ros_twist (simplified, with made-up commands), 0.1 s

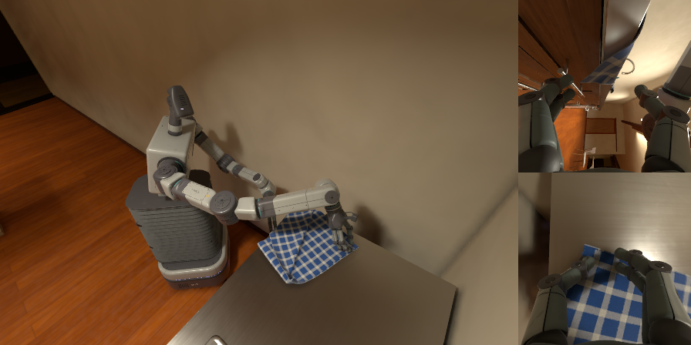R 820 -583 932, 31 -50 -81, -70 -69 15, 28, tips 0 -23 146, 12 22 147, -12 22 146. L 554 -399 884, 1 -100 3, 0 3 100, 88, tips 0 53 146, 12 -52 147, -12 -52 147. Camera 480 -1094 1747, 3 77 -63, 99 -8 -6

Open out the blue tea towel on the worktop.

right_twist: {linear: {x: 0.004, y: 0.001, z: -0.001}, angular: {x: -0.07, y: 0.14, z: 0.18}}
right_gripper: {position: 0.019}
right_thumb: {thumb_x: 0.000, thumb_y: 0.000, thumb_z: 0.000}
right_index: {index_x: 0.000, index_y: 0.000, index_z: 0.000}
right_middle: {middle_x: 0.000, middle_y: 0.000, middle_z: 0.000}
left_twist: {linear: {x: 0.011, y: -0.042, z: -0.002}, angular: {x: 0.00, y: 0.00, z: 0.00}}
left_gripper: {position: 0.088}
left_thumb: {thumb_x: 0.000, thumb_y: 0.000, thumb_z: 0.000}
left_index: {index_x: 0.000, index_y: 0.000, index_z: 0.000}
left_middle: {middle_x: 0.000, middle_y: 0.000, middle_z: 0.000}
